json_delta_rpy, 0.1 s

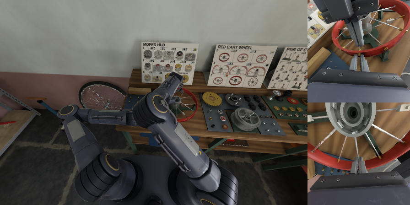R 481 -14 81, -14 25 -96, -86 -50 0, 2. L 454 30 67, 64 -48 -60, -75 -55 -37, 9. Base. Head 5 52. Camera 48 7 677, 61 5 -79, 9 -100 0

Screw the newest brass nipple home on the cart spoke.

{"right": {"grip": 0.00}, "left": {"position": {"x": 0.3, "y": 0.0, "z": 0.2}, "rotation": {"roll": 0.0, "pitch": 0.1, "yaw": 0.2}, "grip": 0.17}}
